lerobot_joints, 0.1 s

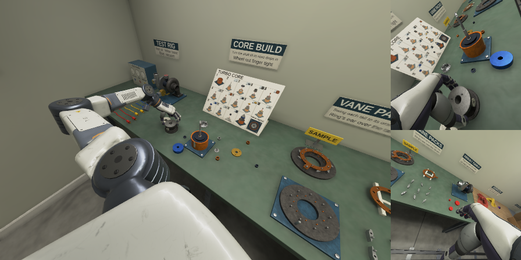R joints -41 72 86 115 90 -98 7, 343 -523 1175, 0 0 -100, 100 0 0, 96, tips 15 -12 123, 21 106 124, 4 106 125, -13 107 122, -28 104 102. L joints 102 113 -113 80 124 -62 -74, 300 663 912, 0 0 -100, -87 49 0, 70, tips 15 -4 125, 24 -89 126, 6 -89 125, -10 -40 66, -21 -39 60. Torso joints 709. Base. Head 57 43. Camera 95 69 1426, 40 61 -69, 84 -54 0
{"right_j1.pos": -41.2, "right_j2.pos": 71.7, "right_j3.pos": 86.3, "right_j4.pos": 114.8, "right_j5.pos": 89.8, "right_j6.pos": -98.4, "right_j7.pos": 6.5, "right_grip.pos": 100, "right_thumb_x.pos": 14.9, "right_thumb_y.pos": -12.0, "right_thumb_z.pos": 123.1, "right_index_x.pos": 21.1, "right_index_y.pos": 105.6, "right_index_z.pos": 124.2, "right_middle_x.pos": 3.9, "right_middle_y.pos": 106.3, "right_middle_z.pos": 125.3, "right_ring_x.pos": -12.6, "right_ring_y.pos": 106.7, "right_ring_z.pos": 121.6, "right_little_x.pos": -28.1, "right_little_y.pos": 104.4, "right_little_z.pos": 102.2, "left_j1.pos": 101.6, "left_j2.pos": 112.5, "left_j3.pos": -113.1, "left_j4.pos": 79.7, "left_j5.pos": 124.4, "left_j6.pos": -62.1, "left_j7.pos": -74.4, "left_grip.pos": 73, "left_thumb_x.pos": 14.9, "left_thumb_y.pos": -3.6, "left_thumb_z.pos": 124.7, "left_index_x.pos": 23.6, "left_index_y.pos": -89.1, "left_index_z.pos": 125.9, "left_middle_x.pos": 6.4, "left_middle_y.pos": -88.6, "left_middle_z.pos": 125.5, "left_ring_x.pos": -9.7, "left_ring_y.pos": -40.1, "left_ring_z.pos": 66.0, "left_little_x.pos": -21.0, "left_little_y.pos": -38.9, "left_little_z.pos": 59.5, "t1.pos": 709.4, "forward.pos": 0.0, "left.pos": 0.0, "turn_left.pos": 0.0, "pan.pos": 57.0, "tilt.pos": 43.3}

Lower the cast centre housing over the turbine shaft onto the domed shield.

{"right_j1.pos": -41.2, "right_j2.pos": 71.7, "right_j3.pos": 86.3, "right_j4.pos": 114.7, "right_j5.pos": 89.8, "right_j6.pos": -98.3, "right_j7.pos": 6.5, "right_grip.pos": 100, "right_thumb_x.pos": 14.9, "right_thumb_y.pos": -12.0, "right_thumb_z.pos": 123.1, "right_index_x.pos": 21.1, "right_index_y.pos": 105.6, "right_index_z.pos": 124.3, "right_middle_x.pos": 3.9, "right_middle_y.pos": 106.3, "right_middle_z.pos": 125.3, "right_ring_x.pos": -12.6, "right_ring_y.pos": 106.7, "right_ring_z.pos": 121.6, "right_little_x.pos": -28.1, "right_little_y.pos": 104.3, "right_little_z.pos": 102.2, "left_j1.pos": 101.6, "left_j2.pos": 112.5, "left_j3.pos": -113.1, "left_j4.pos": 79.7, "left_j5.pos": 124.4, "left_j6.pos": -62.1, "left_j7.pos": -74.3, "left_grip.pos": 52, "left_thumb_x.pos": 16.4, "left_thumb_y.pos": -36.0, "left_thumb_z.pos": 120.8, "left_index_x.pos": 22.6, "left_index_y.pos": -74.7, "left_index_z.pos": 125.4, "left_middle_x.pos": 5.9, "left_middle_y.pos": -73.3, "left_middle_z.pos": 122.9, "left_ring_x.pos": -9.7, "left_ring_y.pos": -40.0, "left_ring_z.pos": 63.0, "left_little_x.pos": -20.6, "left_little_y.pos": -38.9, "left_little_z.pos": 56.5, "t1.pos": 709.4, "forward.pos": 0.0, "left.pos": -0.1, "turn_left.pos": 0.0, "pan.pos": 56.9, "tilt.pos": 43.3}
